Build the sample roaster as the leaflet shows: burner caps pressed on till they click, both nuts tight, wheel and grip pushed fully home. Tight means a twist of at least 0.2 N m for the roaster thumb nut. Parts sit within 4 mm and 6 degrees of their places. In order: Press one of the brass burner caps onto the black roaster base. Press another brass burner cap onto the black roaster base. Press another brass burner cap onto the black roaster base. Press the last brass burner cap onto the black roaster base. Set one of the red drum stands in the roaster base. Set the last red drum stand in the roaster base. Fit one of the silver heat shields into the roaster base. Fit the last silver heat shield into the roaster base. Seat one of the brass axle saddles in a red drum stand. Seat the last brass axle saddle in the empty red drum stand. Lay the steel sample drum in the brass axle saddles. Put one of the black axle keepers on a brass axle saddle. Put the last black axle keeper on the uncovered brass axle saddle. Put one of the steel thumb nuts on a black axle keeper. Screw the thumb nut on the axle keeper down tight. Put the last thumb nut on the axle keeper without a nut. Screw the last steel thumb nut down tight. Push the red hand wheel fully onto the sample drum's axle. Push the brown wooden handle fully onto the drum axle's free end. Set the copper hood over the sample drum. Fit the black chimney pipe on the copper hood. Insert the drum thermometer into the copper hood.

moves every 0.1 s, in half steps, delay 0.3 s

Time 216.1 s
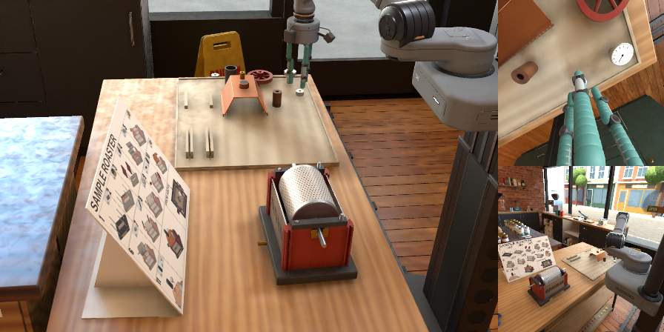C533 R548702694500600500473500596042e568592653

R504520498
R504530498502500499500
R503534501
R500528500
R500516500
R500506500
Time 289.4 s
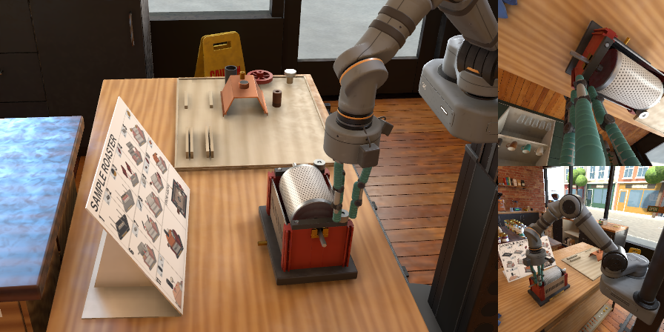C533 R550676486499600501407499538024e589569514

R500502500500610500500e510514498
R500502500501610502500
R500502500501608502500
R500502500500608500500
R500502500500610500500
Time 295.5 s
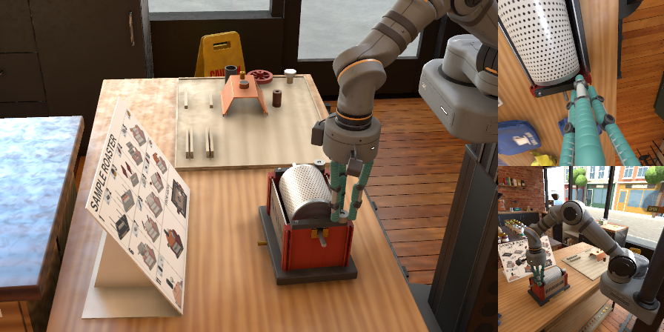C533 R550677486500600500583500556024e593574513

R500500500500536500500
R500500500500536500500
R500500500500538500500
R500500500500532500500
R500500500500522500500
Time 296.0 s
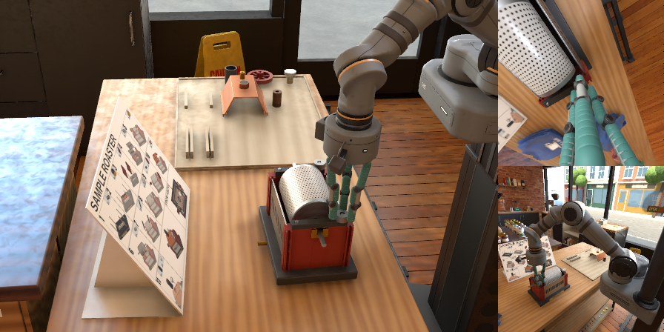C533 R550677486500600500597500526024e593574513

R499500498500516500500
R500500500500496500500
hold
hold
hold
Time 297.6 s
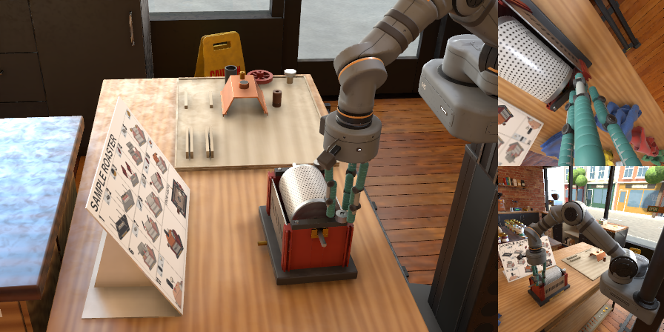C533 R550675486499600500600501509031e594573514

R500464500
R500474500
R500486500
R500496500
hold
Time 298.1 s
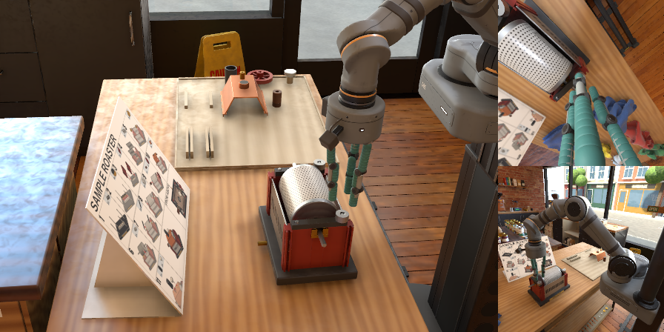C533 R550665486499600500600501509031e596569515

hold
B500499500
B500490500
B500476500
B500461500
R498496510 B500450500
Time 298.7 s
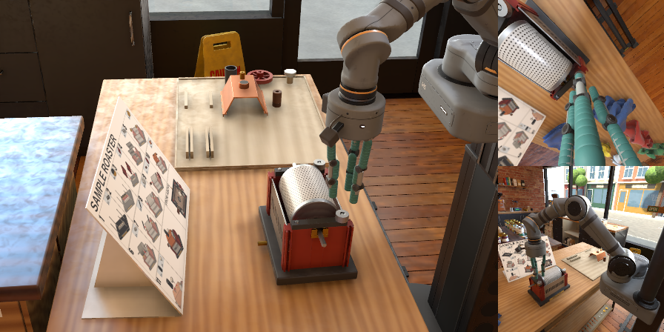C533 R550664487499600500600500509031e596569517

B500445500
B500445500
B500450500
B500460500
B500473500
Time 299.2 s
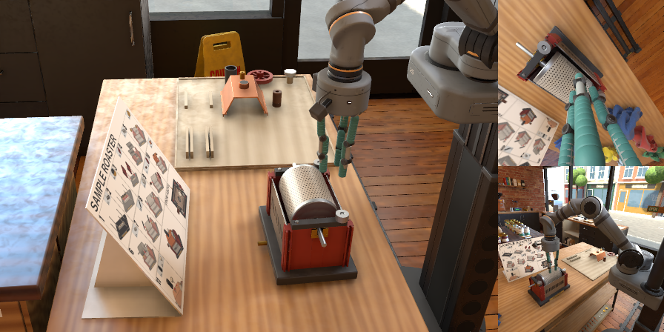C533 R547664514500600500600500509031e593569543

B500489500
hold
hold
hold
hold
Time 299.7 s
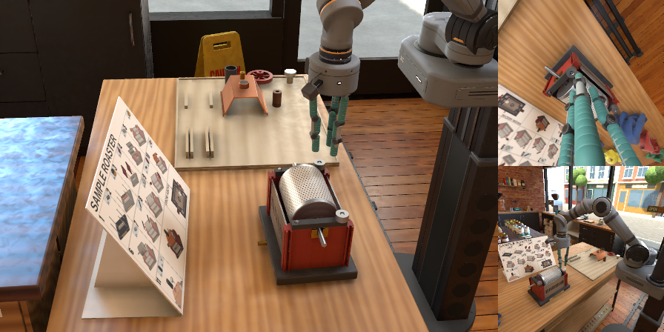C533 R546664527500600500600500509031e592569556

hold
hold
hold
R497502517
R494504540500498500506
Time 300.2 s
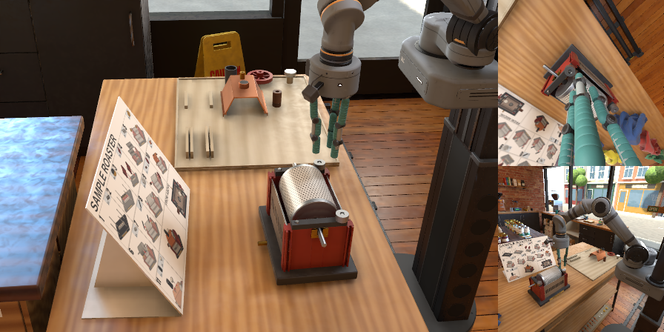C533 R546664526500600500600500509031e592569555

R490508569500496500500
R488510587500496500511
R487512599500496500500
R486512606500494500506
R485514609
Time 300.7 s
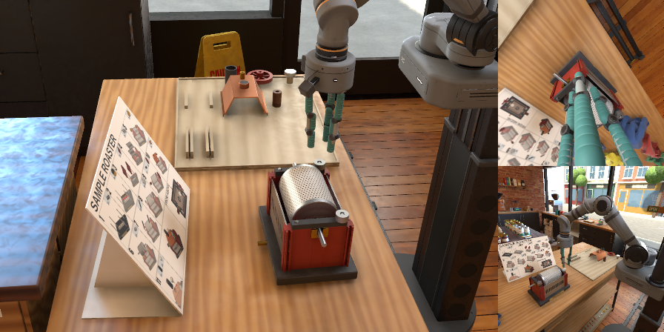C533 R544666540499600500599501511042e592566562

R485514604502496499507
R485512604502494499500
R485512604500494500507
R486514606500496500500e482504551
R484514607502496499507e479508550
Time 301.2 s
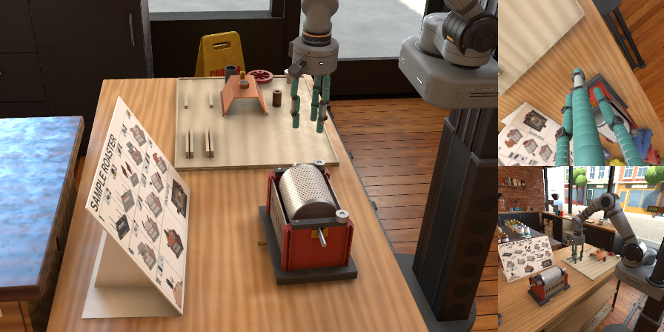C533 R540670569499600500599501516053e588563577

R484514607503496501500e476510549
R485514604503496501507
R486512606500494500500
R486514606500494500507
R484514607502496499500
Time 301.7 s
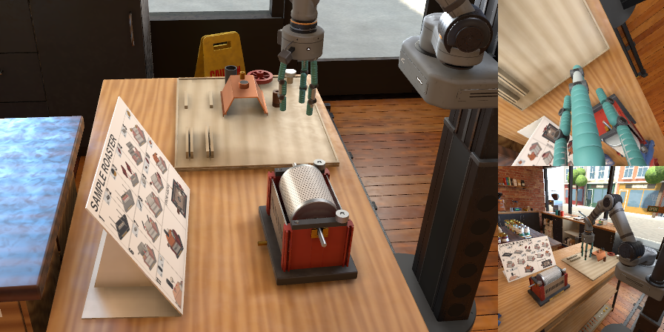C533 R535674599499600500598501521067e582564591

R483514605502496499507
R485514604501496502500
R486512606501496502507
R486512608501496502500
R484514607501494502507
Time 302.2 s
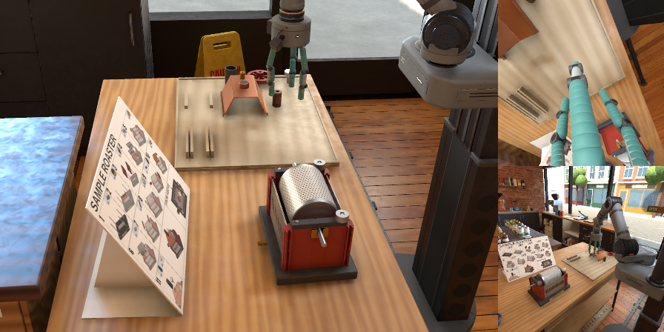C533 R531677628500600500597500526079e573568608

R483514605e476530566
R483514605502496499507e475534565
R486514606503494501500
R486514606501494502507
R484514607501496502500
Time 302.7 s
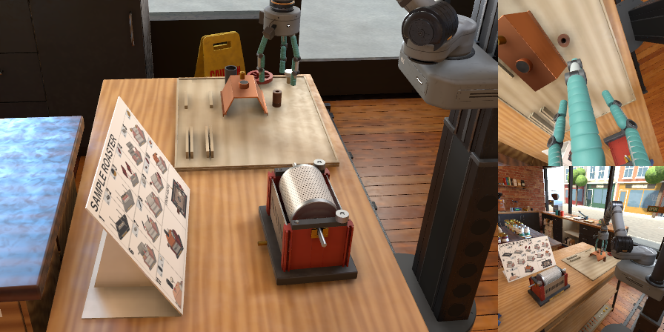C533 R527681658500600500595500530093e565575627

R484514607501496502507
R485514604501496502500
R486516606501494502506
R484518607501494502500
R484520607501496502507
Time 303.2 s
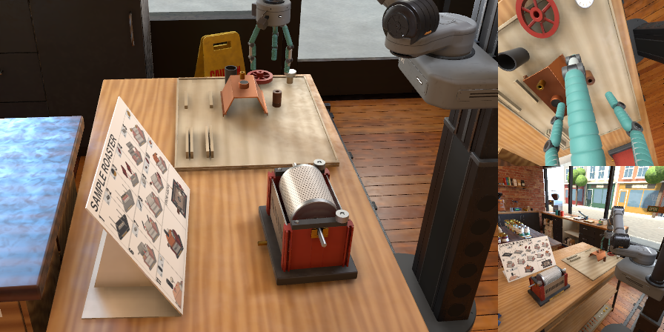C533 R523685685500600500594500534105e559582645

R485524604501496502500
R485526600502496504505
R485530586502496504500
R489532567
R493532541504498503500
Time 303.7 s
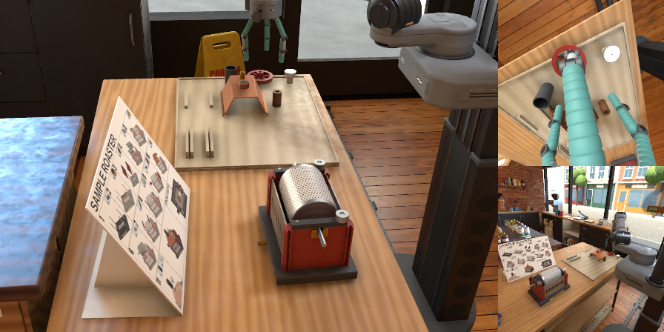C533 R519690714501600499592499539116e553594669

R493528519
R495518504
R497510499
R500506500
R500504500500500500500
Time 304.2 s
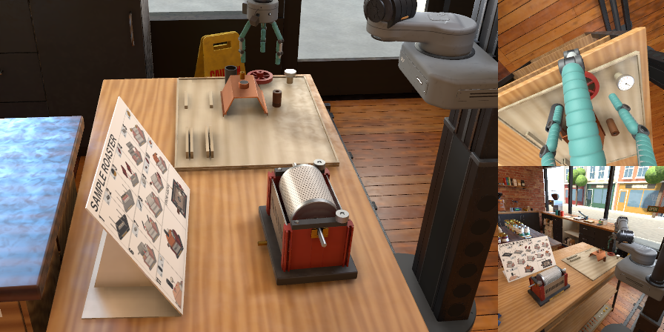C533 R517699727500600500591500541118e551606683

hold
hold
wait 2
R497508499500498500500
R497518499500496500500e497518499
R500528500500494500500e499526498
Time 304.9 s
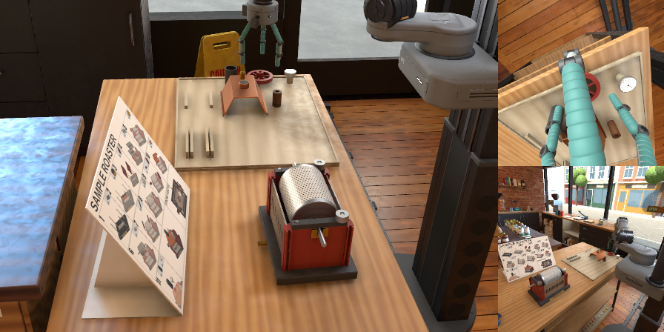C533 R517699727500600500591500541118e551606683

R500534500500494500500e496524506
R500538500e499524503
R499534503
R500524500
R500514500
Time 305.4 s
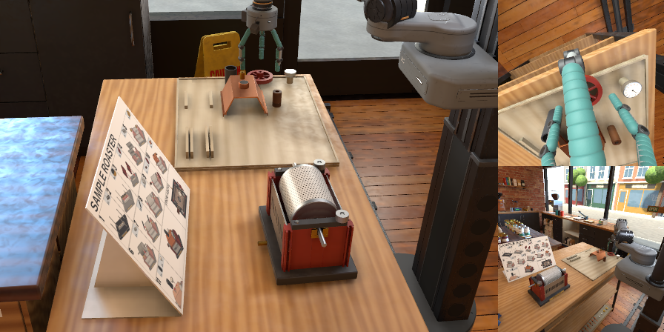C533 R517705727500600500590500544118e551611683

hold
hold
R500500500
R500500500500500500475
hold
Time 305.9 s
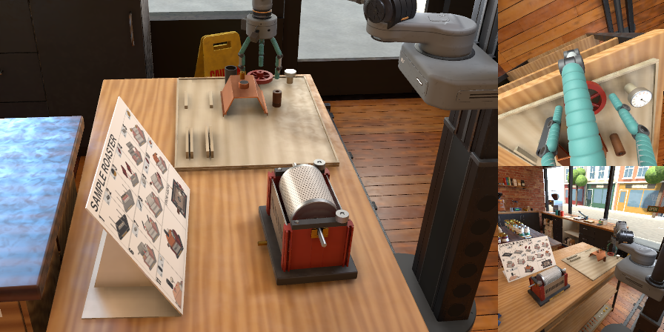C533 R517711727500600500590500545118e551615684

hold
hold
hold
hold
hold
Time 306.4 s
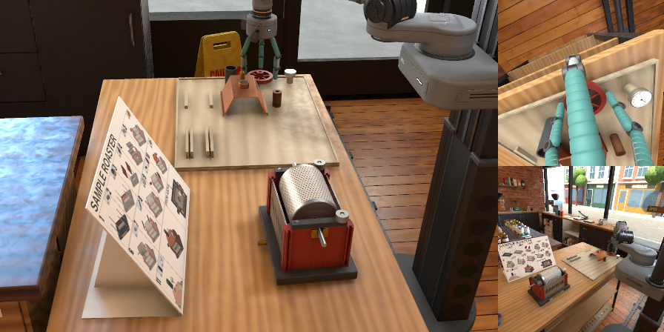C533 R517711727500600500590500545103e551615684

hold
R500492500
R500480500
R500458496
R500438487
R502422466500498500500
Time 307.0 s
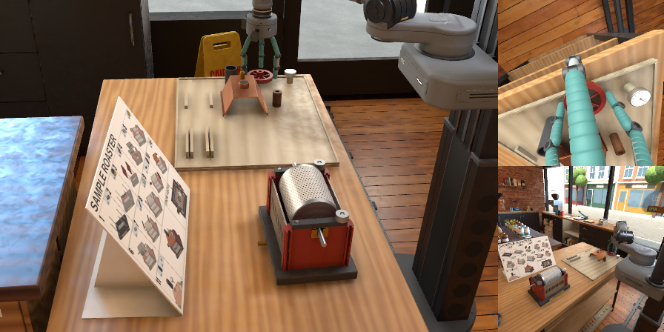C533 R517709727500600500590500544102e551614683

R503418441
R506430418502498499500
R506446404501496497500
R507462397501496497500
R508474395501496497500e513456410
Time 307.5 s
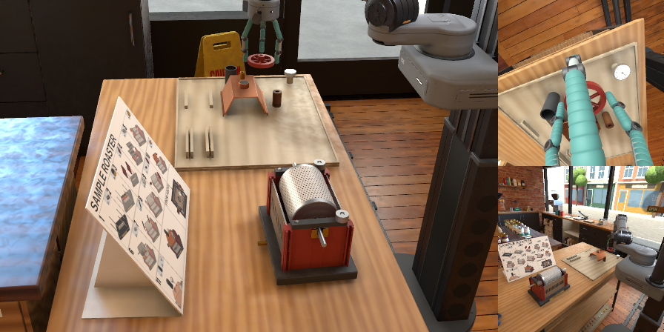C533 R518690715498600502589501546102e553596670

R509482392501496497500e517464408
R507488388501496497500
R507494388501498497500
R506496391502498499500
R507498391502496499500
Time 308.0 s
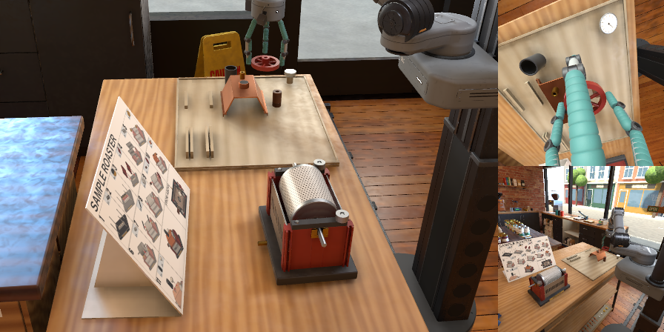C533 R520683686498600504587499549102e558583645

R509498392504496498500
R509498392504496498500
R508498390501496497500
R508498390501496497500
R506498391502496499500
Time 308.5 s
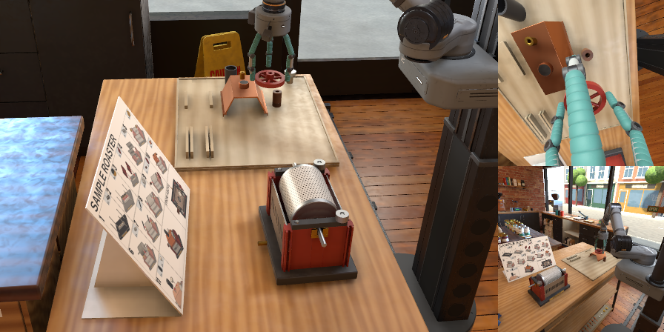C533 R522682656498600508586498552102e563575623

R507498393502496499500e522494428
R507498393502496499500
R509498392502496499500
R506498391502496499500
R506500391502494499500
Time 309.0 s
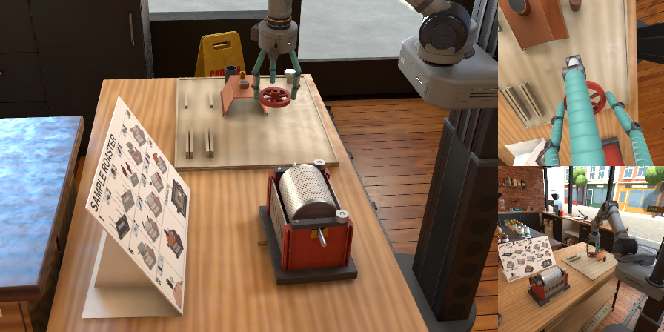C533 R524682626498599510584496555102e569572603

R507500393502494499500
R507500393503496501500
R507500393
R508502390502496499500
R506504395502494499500e511520439
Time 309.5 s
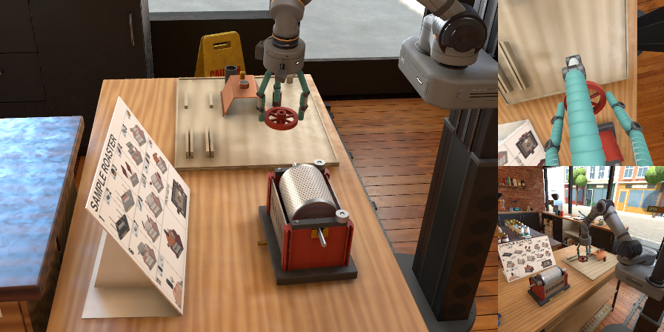C533 R525682598498599513581494558102e572572588

R505508407
R507510424501498502500
R502516453
R500520476500498500500
R500516491
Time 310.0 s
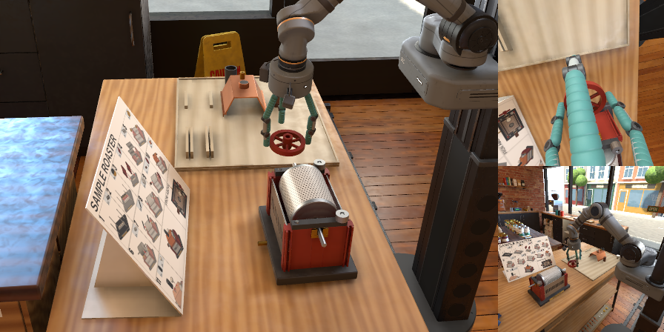C533 R528684569497599515580493560102e576576569

R500510500
R501504502
hold
R500500500
hold
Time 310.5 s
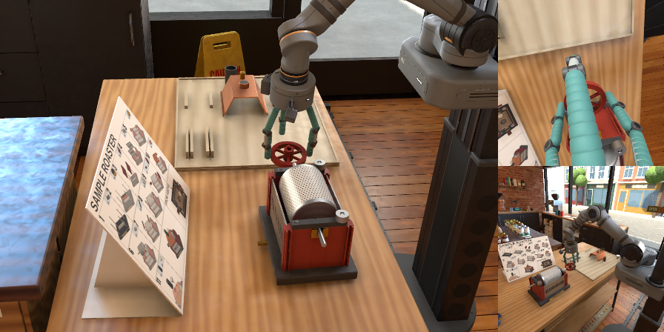C533 R528688565497599515579493561102e575579567

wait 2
R500500496
R502500490
R504498485
R505498482
R504494485
R502488490
